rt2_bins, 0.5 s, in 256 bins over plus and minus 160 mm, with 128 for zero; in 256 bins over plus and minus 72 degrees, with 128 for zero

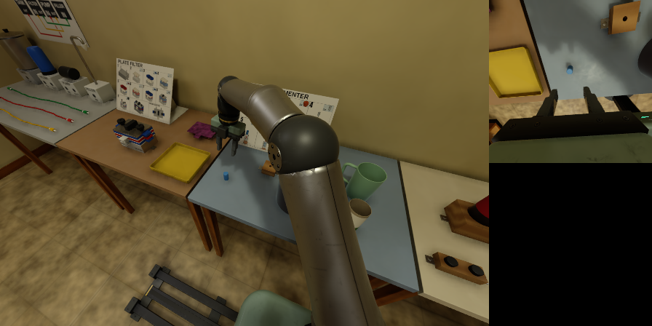R 468 447 172, -12 8 -99, -7 -100 -7, 50. Base. Camera 7 181 649, 64 27 -72, 39 -92 0

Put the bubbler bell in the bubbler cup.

0 126 135 61 120 117 142 139 128 128 128
